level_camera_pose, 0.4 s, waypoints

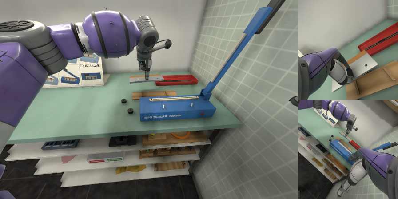R 217 74 46, 0 100 -1, -26 1 97, 96, tips 15 -12 123, 21 106 124, 4 106 125, -13 107 122. L -14 219 499, 0 100 0, 18 0 -98, 15, tips 15 -24 124, 15 -64 125, 7 -44 66, -10 -41 58. Base. Head 22 37. Camera 335, 0 61 80, 100 0 0
R554519262500600499474501597096t500500500i500500500m500500500r500500500 L497555375500600500518500402015t500500500i500500500m500500500r500500500 B500500500 E500500

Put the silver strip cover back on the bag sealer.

L512555354500600500514500401000t501486497i502513496m500500496r500499499
